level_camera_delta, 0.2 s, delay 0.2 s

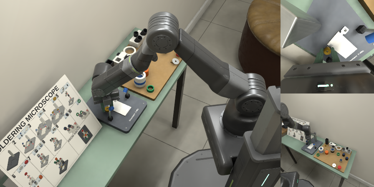R -156 1209 921, 0 100 0, 97 0 25, 24. Base. Camera 1236, -1 77 64, 100 1 0

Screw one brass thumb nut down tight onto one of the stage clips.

R499500500500503499510 B500500500
